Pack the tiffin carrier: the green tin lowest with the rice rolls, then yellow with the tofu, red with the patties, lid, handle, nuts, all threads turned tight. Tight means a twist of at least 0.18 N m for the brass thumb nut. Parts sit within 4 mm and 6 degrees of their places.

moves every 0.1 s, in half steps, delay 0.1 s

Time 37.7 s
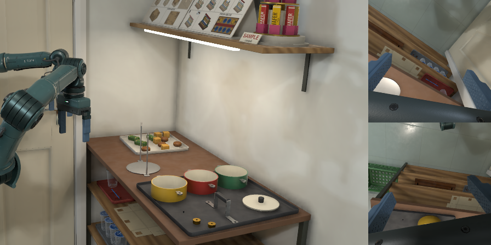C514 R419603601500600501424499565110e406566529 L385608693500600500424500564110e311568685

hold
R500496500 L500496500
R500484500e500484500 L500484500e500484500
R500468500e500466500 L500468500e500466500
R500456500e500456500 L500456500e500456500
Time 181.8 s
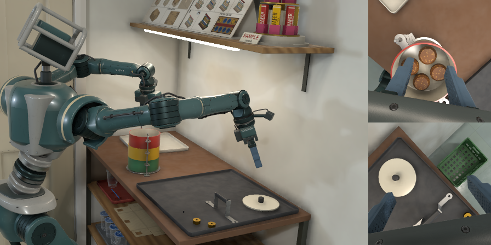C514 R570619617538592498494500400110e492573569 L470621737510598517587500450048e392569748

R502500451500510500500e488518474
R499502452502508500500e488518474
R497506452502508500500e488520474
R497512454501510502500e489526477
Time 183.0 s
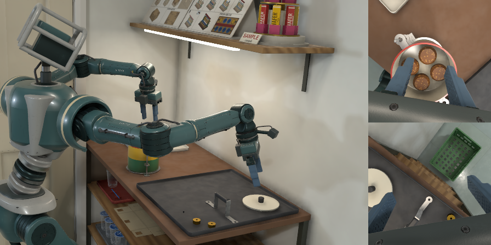C514 R568628598532595498480505402110e488592560 L470621737510598517587500450048e392569748

R498514533501494502500e513532515 Le498500500
R501508539501492502500e516528518
R501500546500492500500e519522523
R501496548498492500500e520518528
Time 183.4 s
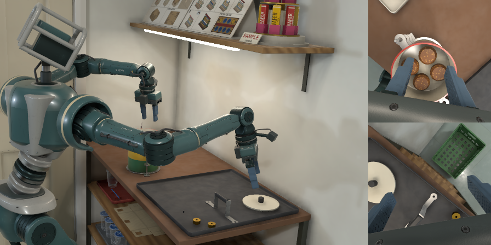C514 R568631604530595500484505401110e492598564 L470621737510598517587500450048e392569748

R503490546499490498500e520512528
R503486546499490498500e518506527
R504482544497492497500e516502527
R503478540497492495500e516502527
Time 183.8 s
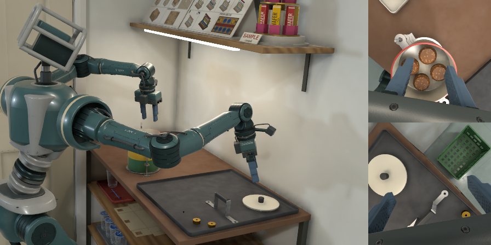C514 R568629614531595501491504401110e496600570 L470621737510598517587500450048e392569748

R503478538497492495500e515498524
R502478533497492495500e513494522
R503476530497494495500e512490519
R501480523497496495500
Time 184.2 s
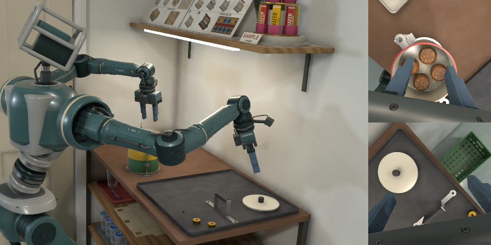C514 R569625621535594500496501400110e498599575 L470621737510598517587500450048e392569748

R502484517499498496500
R501488515499498498500
R500490510
R501496504500498500500
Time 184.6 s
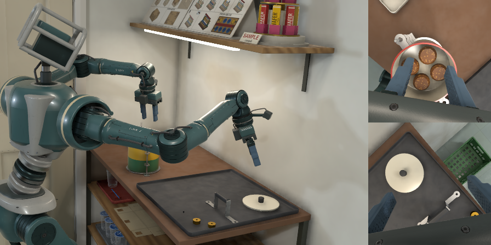C514 R569621625537593499498500400110e500599578 L470621737510598517587500450048e392569748

hold
hold
hold
hold
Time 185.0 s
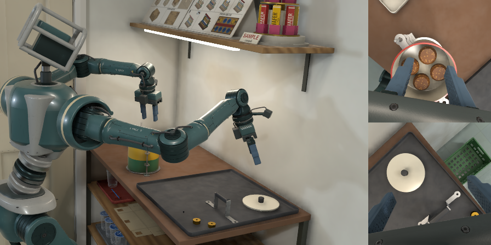C514 R569621625537593500499500400110e500599578 L470621737510598517587500450048e392569748

R510518519500500500460 L494496509494494499540
R520540538500500500460 L487490519486486497540
R529556557498500500460 L482484533479476495540
R534564564500500498460 L476478539472468495540
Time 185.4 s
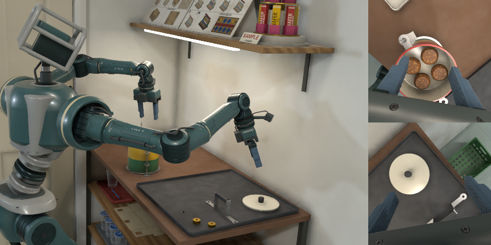C514 R573628632537593499499500400093e502602584 L468619741511599509591494459070e388570751

R535570566500500498460 L470474546468462496540
R534572562500500500460 L467470552464458497500
R526570552500500500460 L466468554461458501500
R520568538 L466468554460458503500
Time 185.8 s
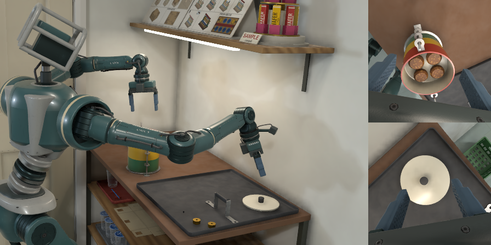C514 R581643645537593499499500400057e505607597 L461613752513598486599486491106e380572757

R513566524 L466466554462458505500
R508564516 L466466554461460507500
R504556509 L470472546465464510500
R501548502 L476476539471472509500
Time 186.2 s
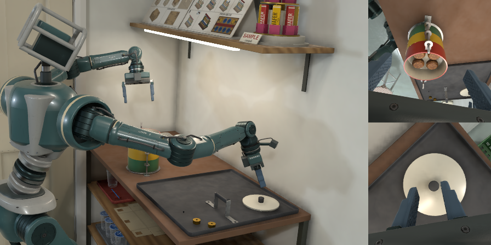C514 R583657649537593499498500400035e505611602 L454606763516592463597493523110e376575759

R500528500 L483482527480480507500
L489488518486486505500
L494494509
L497498503498498501500
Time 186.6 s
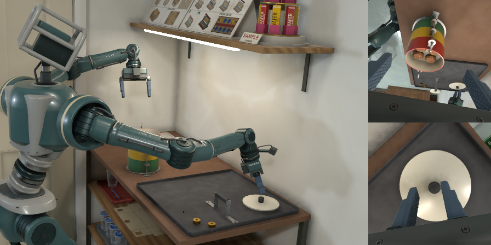C514 R583660649537593499498500400035e505613602 L451604768517588455594500534110e377575759

hold
hold
R503518495500498500500
R507538489
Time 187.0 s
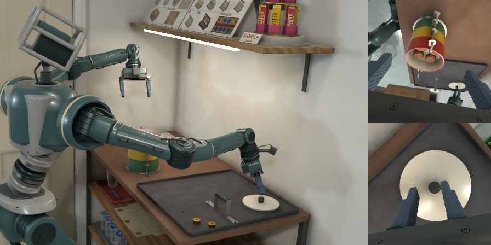C514 R583661649537593500499500400035e505613602 L451603768517587454594500535110e378575759

R504546493
R500538498
R500522500 L500500500
hold
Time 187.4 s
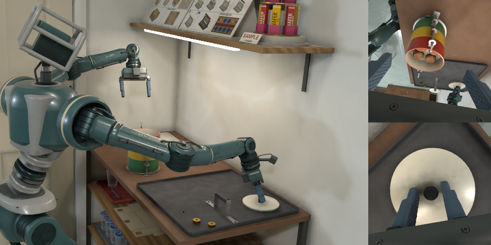C514 R584669648537593500499500400035e504616603 L451604768517588455594500535110e378575759

hold
R500500498500500500494
hold
R500500500500500500494
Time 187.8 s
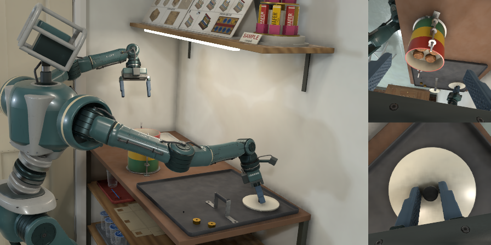C514 R584669648537593500499500400029e504616602 L451604768517588455594500534110e378575759

hold
R500498500500500500494
hold
hold
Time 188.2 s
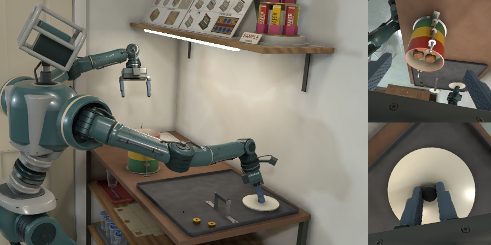C514 R584669648537593500499500400021e504616602 L451604768517588455594500534110e378575759

hold
R498470501500500500494
R492440506
R472426520500498500500
R448430537500496500500
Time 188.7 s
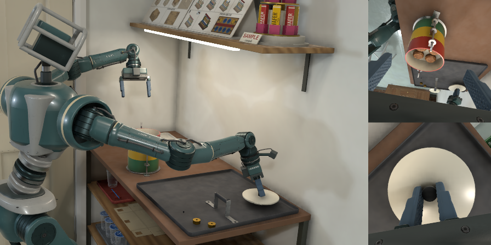C514 R581659650537593500500500400021e505613601 L451603767517588455594500534110e378575759

R429444546500496500500
R419458554500496500500e500488490
R416466558500494500500
R414468559
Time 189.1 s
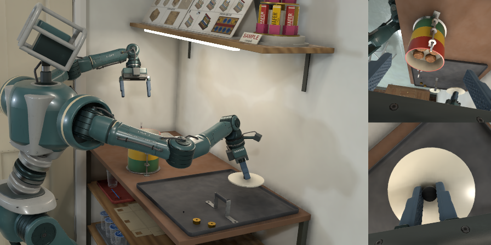C514 R565649661538593501504500400021e505610598 L451603767517588454594500534110e378575759

R414468559500494502500
R414466559500494502500
R414466559502494500500
R414468559502494500500
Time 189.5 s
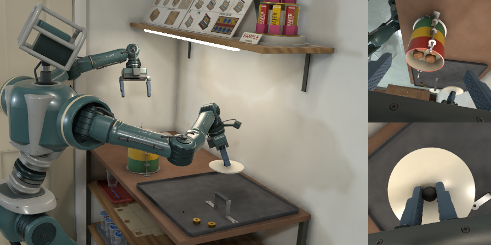C514 R547642673537593503508500400021e505610603 L451604768516588454594500534110e378575759

R414468557500494500500
R416466558
R416466558500496500500e504476550
R416466558500494500500e505452547
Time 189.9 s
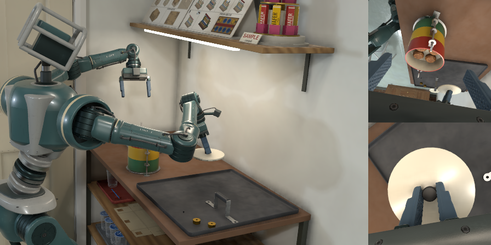C514 R528635686537593504511500401021e506608613 L451604768516588455594500534110e378575759

R414466557500494500500e504440552
R414466557500494502500e499436555 Le499496498
R416466556500494502500e492434558 Le500492500
R416464558502494500500e485426562
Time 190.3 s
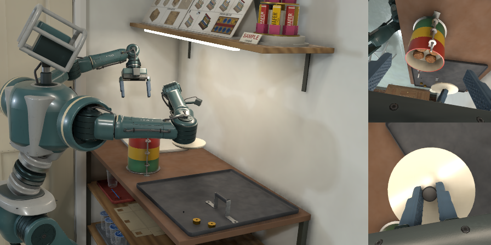C514 R510628699537593505516499401021e506594625 L451603768517588455594500534110e378574759

R416468558500494500500e478426565
R416466558500494500500e472430565
R414466557502494500500e465440568
R414468555500494500500e459444566
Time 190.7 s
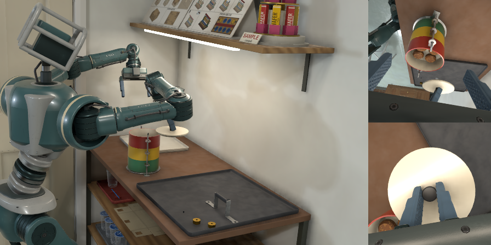C514 R492621711537593507520500402021e500580639 L451604768517588455594500534110e377574759

R416466558500494500500e452452571
R416470558500494500500e449458564
R419486554502494500500e446464561
R427502548502494500500e452480554
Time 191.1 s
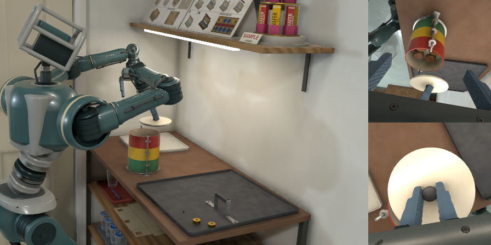C514 R474615724536593508524500403021e489570654 L451604768516588455594500534110e377574759

R446526534
R468546521500498500500
R485554511
R495550505
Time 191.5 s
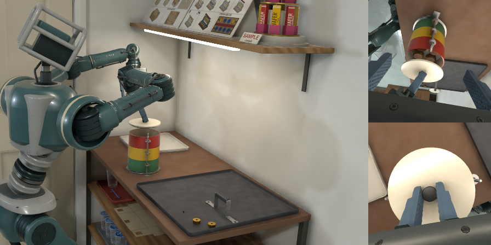C514 R466624729536593509525500403021e485573661 L451604768517588455594500534110e378574759

R498530500
hold
hold
hold
R502500500
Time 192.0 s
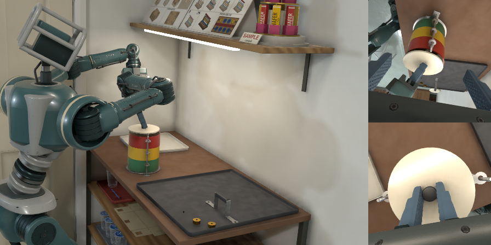C514 R466628729536593509525500403021e485575661 L451603768517588455594500534110e377574759

R504504499500500502500
R506508499
R504510499
R502510499
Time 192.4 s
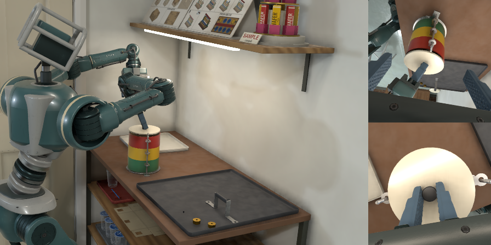C514 R467629729535593509525500403021e486576661 L451604768517588455594500534110e377574759

R500510498
R500510500500498500511
hold
R500502500
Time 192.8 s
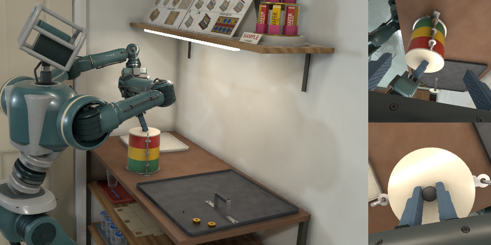C514 R467631729535593509526500403030e486577661 L451604768517588455594500534110e377574759

hold
hold
hold
R502470499 L501500494503510495500
R506444491498498501500 L503500488507520487500
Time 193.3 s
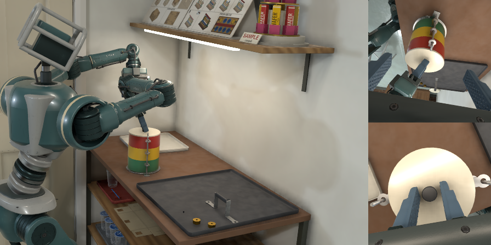C514 R467629729535593509526500404032e486576661 L451604767517588455595499532110e377574759

R527450465491484502503 L502500482513532481500
R548474440487470503500 L502500476516542475500
R562502423485464504500 L503500470519550474500
R565518419484460506500 L504502468521556472500
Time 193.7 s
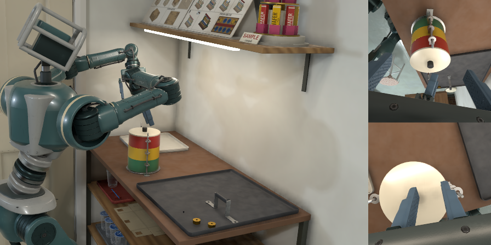C514 R476623718531595508544493410035e494574648 L452604762519590460598480502110e373575761

R565526419484460506500 L503500470521556472500
R565528419485460504500 L501500469521556472500
R565528419485460504500 L499500469521558472500
R565528417485458504500 L499502471523558475500
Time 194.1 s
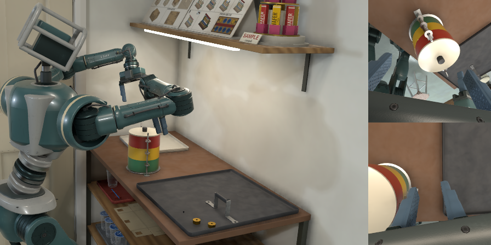C514 R489628700525597507569487429035e504579628 L452604755522591466583464457110e369576762

R564528417486458507500 L499500471523558475500
R565528417486458507500 L499500471522558477500
R565526417488458505500e503516402 L496500472524558477500
R565526419488458505500 L496500472524558479500
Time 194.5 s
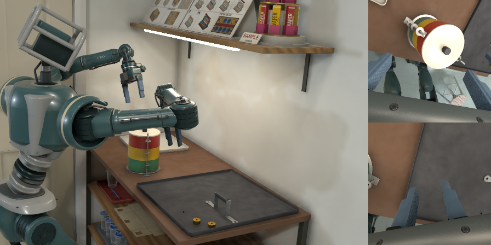C514 R503634682519598505588485455035e506584606 L452604749525593472549463421110e367577763

R563526419488458505500 L495500472526558479500
R565526417488458507500 L495502472526560479500
R565526417490458508500 L492500473525560481500
R565526417492456508500 L492500475527558482500
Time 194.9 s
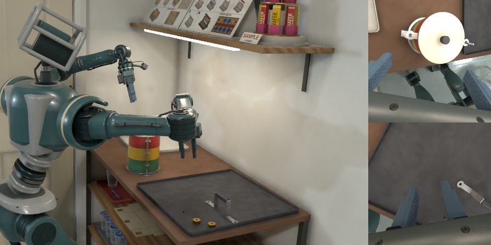C514 R517640664513599503598488485035e504589588 L450604743528593478504476403110e365578764

R565526417492456506500 L492500475527558484500
R565526417492456506500 L490500473527560484500
R563526419492458508500 L490500475528560486500e492494500
R563526419494458509500 L489500477530558487500
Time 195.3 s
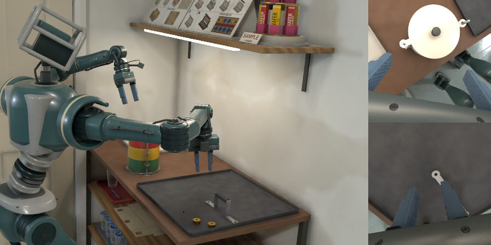C514 R531646646506600502598493517035e499592576 L448604738531594485460499408110e363578765

R563526421496458509500 L487500476530558489500
R560526424496458507500 L485500476529560491500
R550520438497466505500 L485500476529560491500
R536514455497476503500 L485500476529560491500
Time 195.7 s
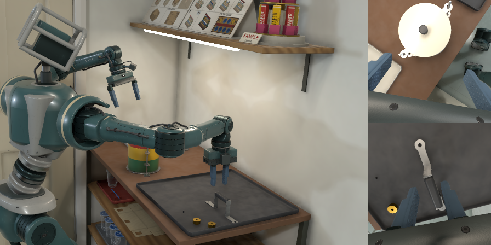C514 R543651630501600501590499544035e496594571 L445604733534594492426521437110e362578765

R518506478498486501500 L485500478531558491500
R506502493 L484500480531558493500
L482500479532560495500
L480500479532558495500
